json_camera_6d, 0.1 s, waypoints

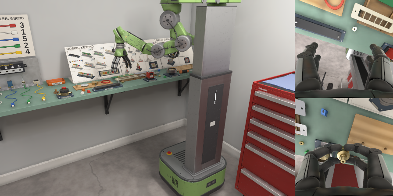R 230 -360 2030, 2 92 38, 68 -29 67, 3, tips 18 -11 129, 18 8 129, -18 9 129, -18 -10 129. L -190 -219 1664, 1 93 37, 67 -28 68, 126, tips 18 74 147, 18 -74 147, -18 -74 147, -18 74 147. Base. Camera 1407, -1 -93 -38
{"right": {"position": [0.230, -0.360, 2.030], "rotation": [-0.729, -0.250, 0.638, 0.685, -0.288, 0.669], "gripper": 0.003, "thumb": [0.018, -0.011, 0.129], "index": [0.018, 0.008, 0.129], "middle": [-0.018, 0.009, 0.129], "ring": [-0.018, -0.010, 0.129]}, "left": {"position": [-0.190, -0.219, 1.664], "rotation": [-0.740, -0.239, 0.629, 0.673, -0.282, 0.684], "gripper": 0.126, "thumb": [0.018, 0.074, 0.147], "index": [0.018, -0.074, 0.147], "middle": [-0.018, -0.074, 0.147], "ring": [-0.018, 0.074, 0.147]}, "base": [0.000, 0.000, 0.000]}

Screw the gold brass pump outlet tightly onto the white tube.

{"right": {"position": [0.203, -0.355, 2.008], "rotation": [-0.762, -0.235, 0.603, 0.647, -0.296, 0.703], "gripper": 0.001, "thumb": [0.018, -0.011, 0.128], "index": [0.018, 0.006, 0.128], "middle": [-0.018, 0.007, 0.128], "ring": [-0.018, -0.007, 0.128]}, "left": {"position": [-0.190, -0.219, 1.664], "rotation": [-0.739, -0.240, 0.629, 0.673, -0.282, 0.684], "gripper": 0.126, "thumb": [0.018, 0.074, 0.147], "index": [0.018, -0.074, 0.147], "middle": [-0.018, -0.074, 0.147], "ring": [-0.018, 0.074, 0.147]}, "base": [0.000, 0.000, 0.000]}
